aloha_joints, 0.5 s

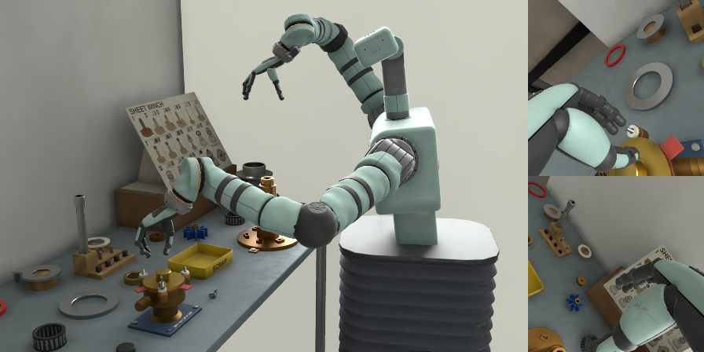R joints 147 49 -87 100 -107 104 -131, 404 1 442, 0 0 -100, 100 0 0, 81, tips 13 -10 103, 18 89 104, 3 90 105. L joints 42 72 -19 95 81 -92 68, 563 436 151, 1 0 -100, -95 -31 -1, 26, tips 12 -20 105, 18 -58 105, 4 -58 106. Torso joints 241. Base. Camera 64 1647 667, 20 -95 -26, -98 -20 -1
[0.729, 1.250, -0.327, 1.659, 1.412, -1.598, 1.194, 0.32, 0.012, -0.020, 0.105, 0.018, -0.058, 0.105, 0.004, -0.058, 0.106, 2.570, 0.861, -1.513, 1.748, -1.866, 1.814, -2.289, 1.00, 0.013, -0.010, 0.103, 0.018, 0.089, 0.104, 0.003, 0.090, 0.105, 0.241, 0.000, 0.000, 0.000]

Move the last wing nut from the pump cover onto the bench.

[0.525, 1.368, -0.220, 1.645, 1.392, -1.533, 1.278, 0.33, 0.012, -0.019, 0.105, 0.018, -0.059, 0.105, 0.004, -0.059, 0.105, 2.571, 0.863, -1.514, 1.746, -1.866, 1.815, -2.293, 1.00, 0.013, -0.010, 0.103, 0.018, 0.089, 0.104, 0.003, 0.090, 0.105, 0.240, 0.000, 0.000, 0.000]
